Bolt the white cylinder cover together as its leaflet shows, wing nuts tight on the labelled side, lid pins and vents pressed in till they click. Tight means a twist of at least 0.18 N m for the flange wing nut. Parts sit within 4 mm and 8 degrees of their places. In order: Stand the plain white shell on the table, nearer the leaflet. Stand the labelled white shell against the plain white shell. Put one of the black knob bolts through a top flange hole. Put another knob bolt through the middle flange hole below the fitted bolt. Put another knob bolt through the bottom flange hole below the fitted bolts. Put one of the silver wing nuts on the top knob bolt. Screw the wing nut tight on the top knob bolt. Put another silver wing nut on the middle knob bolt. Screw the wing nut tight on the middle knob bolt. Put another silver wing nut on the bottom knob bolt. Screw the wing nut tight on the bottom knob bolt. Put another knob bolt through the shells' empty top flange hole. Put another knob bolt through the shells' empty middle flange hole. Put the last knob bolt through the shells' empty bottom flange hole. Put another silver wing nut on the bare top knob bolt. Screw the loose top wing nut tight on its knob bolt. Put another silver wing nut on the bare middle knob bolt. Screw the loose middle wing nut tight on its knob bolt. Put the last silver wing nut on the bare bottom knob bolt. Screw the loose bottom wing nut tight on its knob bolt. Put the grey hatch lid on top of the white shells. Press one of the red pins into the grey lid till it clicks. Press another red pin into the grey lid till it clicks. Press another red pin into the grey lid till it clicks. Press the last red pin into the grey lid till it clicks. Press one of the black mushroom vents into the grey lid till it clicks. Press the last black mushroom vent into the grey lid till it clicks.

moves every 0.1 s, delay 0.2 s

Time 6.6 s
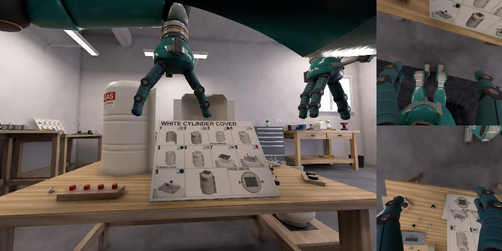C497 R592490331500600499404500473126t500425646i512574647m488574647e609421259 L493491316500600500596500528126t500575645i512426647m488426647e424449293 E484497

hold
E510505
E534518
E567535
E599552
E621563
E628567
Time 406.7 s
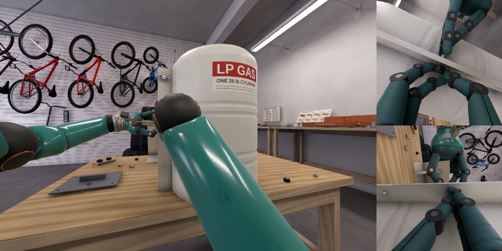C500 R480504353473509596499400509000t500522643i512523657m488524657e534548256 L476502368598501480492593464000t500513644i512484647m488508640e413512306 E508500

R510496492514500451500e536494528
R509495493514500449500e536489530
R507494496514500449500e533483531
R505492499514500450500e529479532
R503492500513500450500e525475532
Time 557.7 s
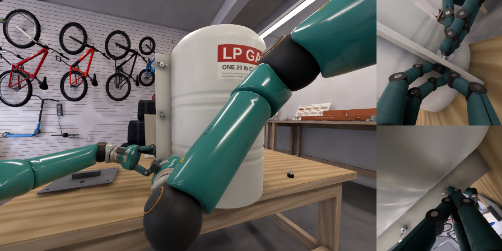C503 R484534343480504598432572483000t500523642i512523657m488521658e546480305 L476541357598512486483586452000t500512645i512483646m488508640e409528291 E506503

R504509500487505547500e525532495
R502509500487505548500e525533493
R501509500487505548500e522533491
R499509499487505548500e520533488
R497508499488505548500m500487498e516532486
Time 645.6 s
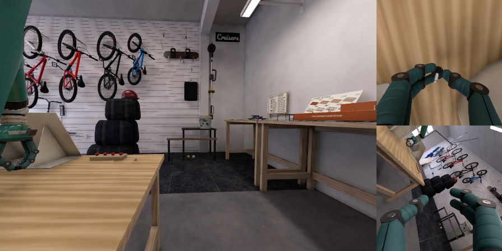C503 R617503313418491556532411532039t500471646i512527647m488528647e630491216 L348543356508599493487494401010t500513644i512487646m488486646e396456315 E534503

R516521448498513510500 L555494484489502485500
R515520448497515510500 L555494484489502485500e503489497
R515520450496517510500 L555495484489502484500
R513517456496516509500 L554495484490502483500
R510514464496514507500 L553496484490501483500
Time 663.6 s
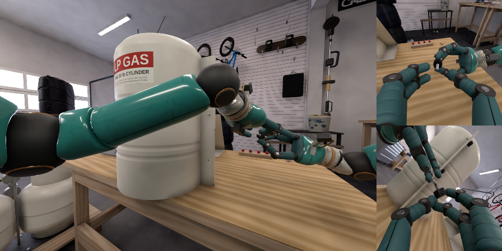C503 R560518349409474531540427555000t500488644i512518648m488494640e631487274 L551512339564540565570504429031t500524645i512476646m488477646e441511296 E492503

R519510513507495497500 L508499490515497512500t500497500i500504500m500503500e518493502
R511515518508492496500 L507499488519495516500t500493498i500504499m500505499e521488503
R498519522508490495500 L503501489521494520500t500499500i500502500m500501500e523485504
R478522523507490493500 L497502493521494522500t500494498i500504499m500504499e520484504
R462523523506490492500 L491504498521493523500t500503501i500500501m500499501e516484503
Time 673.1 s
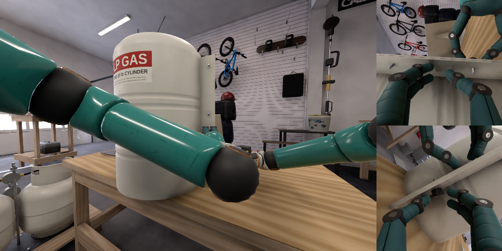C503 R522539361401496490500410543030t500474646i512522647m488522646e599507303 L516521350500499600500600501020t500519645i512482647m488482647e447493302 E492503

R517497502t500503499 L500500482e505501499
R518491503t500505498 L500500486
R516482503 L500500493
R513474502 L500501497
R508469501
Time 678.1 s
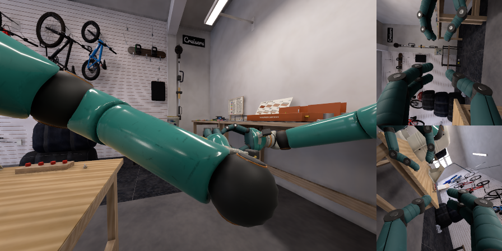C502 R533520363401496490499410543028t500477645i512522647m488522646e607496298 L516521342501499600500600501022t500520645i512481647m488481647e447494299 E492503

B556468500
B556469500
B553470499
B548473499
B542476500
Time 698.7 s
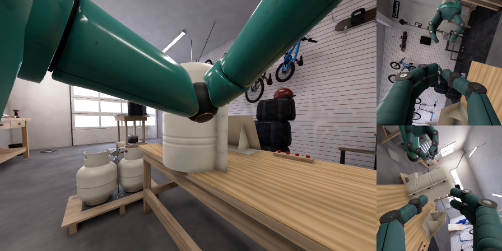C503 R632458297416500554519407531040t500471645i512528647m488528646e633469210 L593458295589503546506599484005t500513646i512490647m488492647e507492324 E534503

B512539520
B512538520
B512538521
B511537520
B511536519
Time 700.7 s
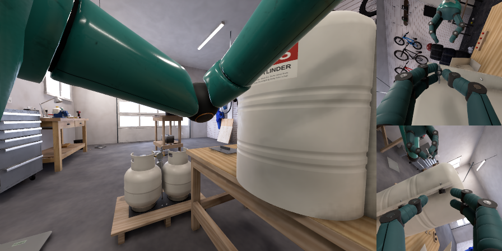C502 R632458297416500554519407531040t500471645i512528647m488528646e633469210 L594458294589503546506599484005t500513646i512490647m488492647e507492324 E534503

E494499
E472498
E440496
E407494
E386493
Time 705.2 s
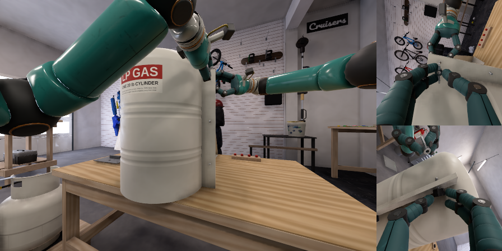C500 R524461373402500481493407536018t500483646i512518646m488517647e597472312 L515459347535502594515599492005t500513646i512490647m488492647e430495301 E491500

Rt500499500m500495500
Rm500495500
Rm500495500
Rm500495500
Rt500508497i500495498m500496498
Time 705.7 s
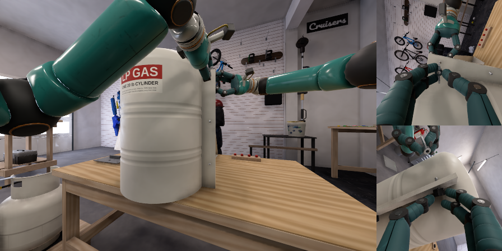C500 R524461373402500481493407536014t500483646i512519647m488510647e597472312 L515459347535502594515599492005t500513646i512490647m488492647e430495301 E491500

Rt500520491i500485495m500488494
Rt500529485i500477491m500481489
Rt500527484i500474489m500483490
Rt500525486i500471487
Rt500524486
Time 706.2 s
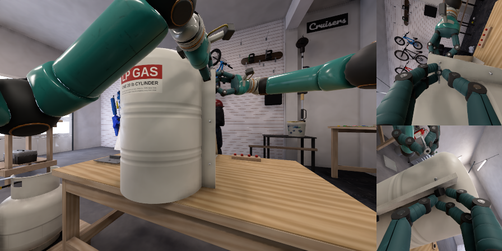C500 R524461373402500481493407536001t500490644i512519647m488497642e597472312 L515459347535502594515599492005t500513646i512490647m488492647e430495301 E491500

hold
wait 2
R500499499500502500500
R501499498501504500500
R501499498502505499500t500521488i500472487m500491495
R500499498502505499500t500515493i500476490m500495498
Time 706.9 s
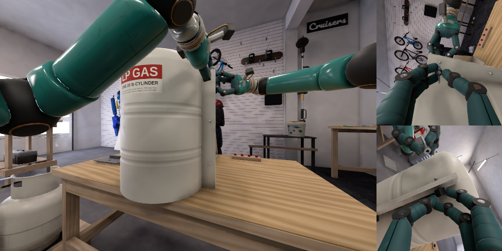C500 R524461373402500483493407536000t500491643i512519647m488495641e598472311 L515459347535502594515599492005t500513646i512490647m488492647e430495301 E491500

Rt500509496i500481493m500500501
R500500500500501500500t500508497i500482493m500501500
R500500500i500483494
hold
hold
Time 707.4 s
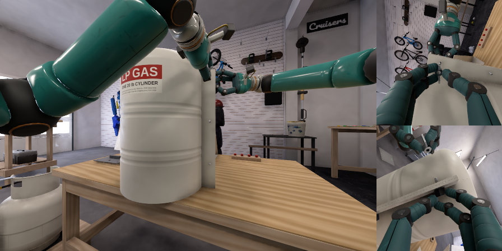C500 R524461372401502489495406534002t500489645i512519647m488497642e603471308 L515459347535502594515599492005t500513646i512490647m488492647e430495301 E491500

hold
hold
L500501504499500500500
L501501508497499501500
L503502513496498502500e504491503
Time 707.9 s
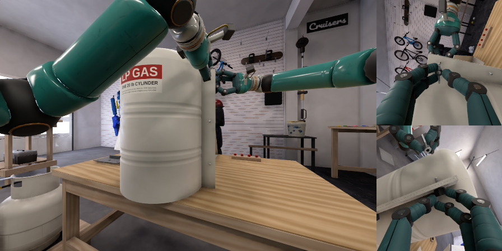C500 R524461372401502489495406534002t500488645i512518647m488497642e603471308 L515459347535502594515599492005t500513646i512490647m488492647e430495301 E491500

L504502518495498503500
L504502517496498502500
L504501514498499501500
L503501509
L501500506
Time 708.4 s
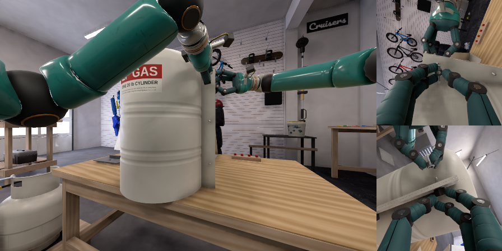C500 R524460372401502489495406534002t500488645i512518647m488497642e603471308 L517460355531510595512598486005t500513646i512490647m488492647e433491302 E491500

hold
hold
hold
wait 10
L502499502
L503499503
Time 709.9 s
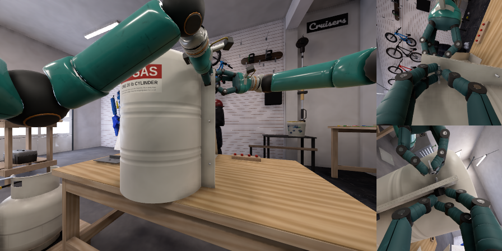C500 R524460372401502489495406534002t500488645i512518647m488497642e603471308 L517460357531510594512598485005t500513646i512490647m488492647e434491303 E491500

L503499504
Ri500483493m500499500 L502500504
L500500503
hold
hold
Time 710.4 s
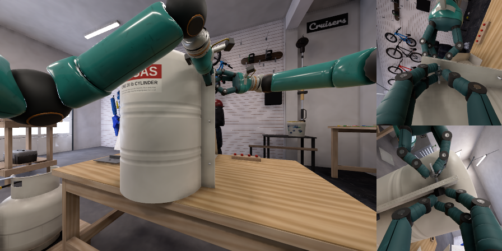C500 R524460372401502489495406534002t500488645i512518647m488497642e603471308 L518460359531510594512598485005t500513646i512490647m488492647e435491303 E491500

hold
hold
hold
hold
hold
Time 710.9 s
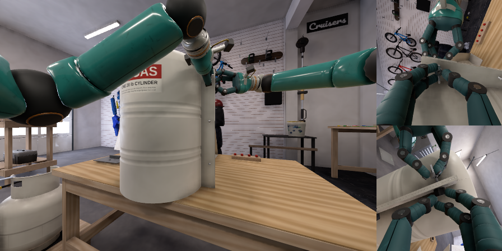C500 R524460372401502489495406534002t500488645i512518646m488497642e603471308 L518460359531510594512598485005t500513646i512490647m488492647e435491303 E491500

L499500501
L500500502
L501500503
L501499502
L501500502m500504498
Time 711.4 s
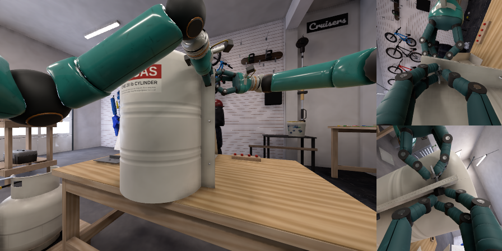C500 R524460372401502489495406534002t500488645i512517646m488497642e603471308 L518460360531510594512598485005t500513646i512491647m488492647e434491303 E491500

Rt500513494i500482492m500497498 L501500502t500494498
Rt500516492i500479491m500494497 Lt500493498i500504499
Rt500519491i500477490m500493496
Rt500513495i500482493m500497499 Lt500497499
Rt500511496i500483494m500499500 Lt500497499i500502499m500503499
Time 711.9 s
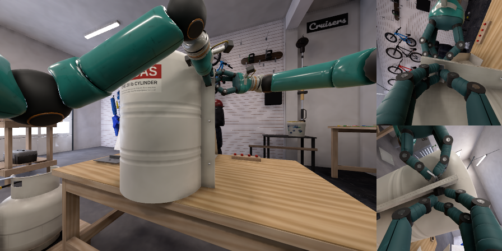C500 R524460372401502489495406534000t500489645i512517646m488496642e603471308 L518460361531510594512598485000t500510645i512493646m488494645e435491303 E491500

Rt500513494i500482492m500498499 Li500503499m500504499
Rt500517492i500479491m500495497
Rt500520490i500477490m500493496 Lm500503499
Rt500522488i500475488m500491494
Rt500525486i500473487m500489494
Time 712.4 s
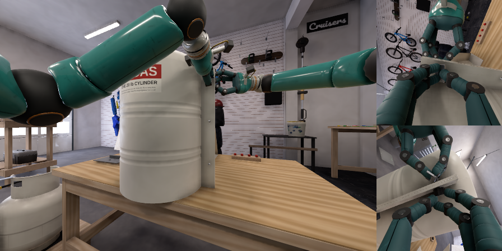C500 R524460372401502489495406534000t500489645i512517646m488496642e603471308 L518460361531510594512598485000t500509645i512494646m488495646e435491303 E491500

Rt500527483i500476490m500490494
Rm500489493 L500500499
Ri500477490 L499500498
L498500494
L496500488
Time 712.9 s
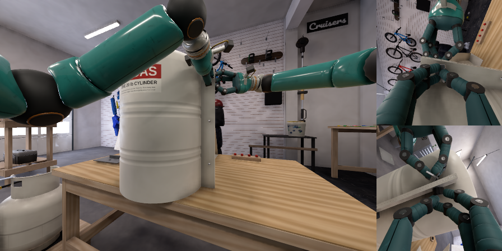C500 R524460372401502489494406534000t500492644i512515645m488495641e603471308 L518460360531510594512598485000t500509645i512495646m488494646e435491303 E491500

L494500483e494499499
L493500481
L494500482
L495500485
L496500490
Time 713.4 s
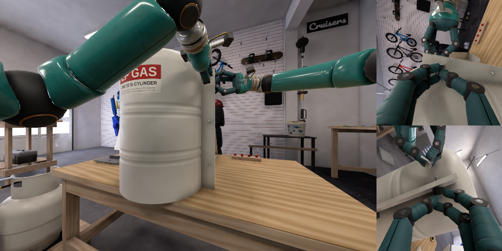C500 R524461372401502489494406534000t500492644i512515645m488495641e603471308 L516461353531510594512598486000t500509645i512495645m488494646e432491302 E491500

hold
hold
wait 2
L501499499
hold
L501499500
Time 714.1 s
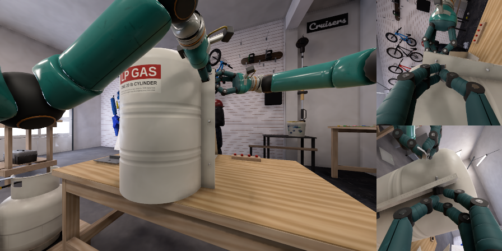C500 R524461372401502489494406534000t500492644i512515645m488495641e603471308 L514461349531510594512598485000t500509645i512495645m488494646e432492302 E491500

hold
hold
hold
Rt500521487i500480492m500494496 L501500498
Rt500505496i500493497m500510502 L502500496
Rt500487501i500507501m500526505 L503500494
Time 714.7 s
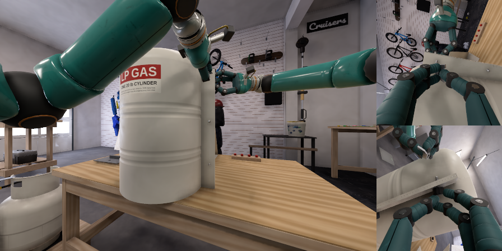C500 R524461372401502489494406534000t500492644i512515645m488495641e603471308 L515460349531510594512598485000t500509645i512495645m488494646e432492302 E491500

R500500500t500482502i500511501m500523505 L505500493
Rt500479502i500513501m500522503 L506500493
R501500501t500487501i500508500m500512501 L505500493t500496499i500501500m500504499
R506500502t500497500i500503500 L504500495
R511500502 L503500497
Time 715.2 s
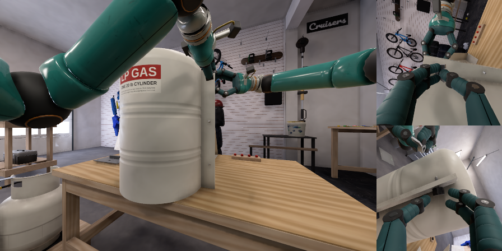C500 R524461372401502489495406534033t500473645i512525646m488521646e603471308 L517460346531510594512598485000t500509645i512495645m488494646e435492302 E491500

R519500503i500499500 L501500498
R523500504 Lm500505498
R520500503t500501500
R514500502
R507500501
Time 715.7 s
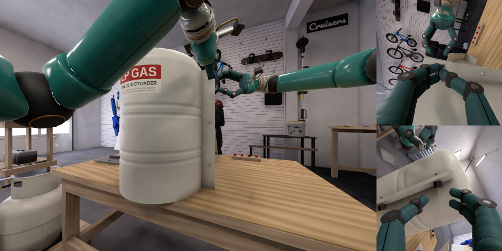C500 R533461374401502489495406534036t500472645i512526646m488525646e603471308 L518460344531510594512598485000t500508645i512494646m488495646e436492303 E491500

R502499500
hold
R500500500
hold
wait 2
R500500501
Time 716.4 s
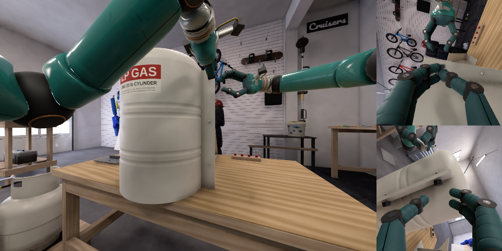C500 R536460374401502489495406534036t500473645i512526646m488525646e603471308 L518460344531510594512598485000t500508645i512494646m488495646e436492303 E491500

hold
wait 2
B500498499
B500491497
Lm500506498 B500483495
B499477494
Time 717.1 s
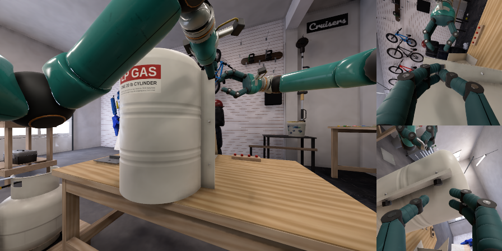C500 R536460375401502489494406534036t500473645i512526646m488525646e603471308 L518460344531510594512598485000t500508645i512494646m488495646e436492303 E491500

B499477494
B500482495
L499499500 B500491497
hold
hold
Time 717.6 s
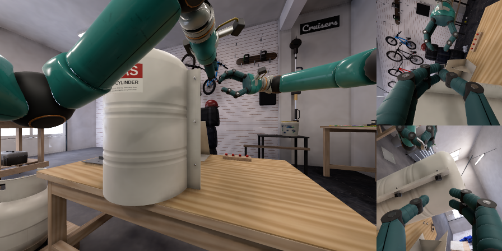C500 R536460375401502489495406534036t500473645i512526646m488525646e603471308 L518460344531510594511598485000t500508645i512495646m488495647e436492303 E491500

hold
hold
hold
hold
L500504500500502503500
L501509500500505507500
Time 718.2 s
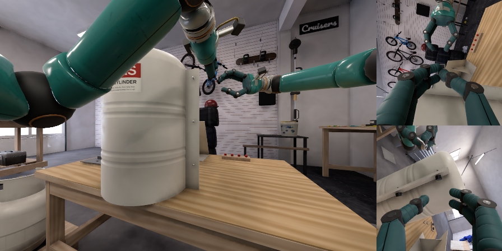C500 R536460375401502489495406534036t500473645i512526646m488525646e603471308 L518460344531510594512598485000t500508645i512495646m488495647e436492303 E491500

L501516499500509513500
L501523499500512518500
L502529499500516523500
L502532499500518526500e470489496
L502534499500519528500e472484496
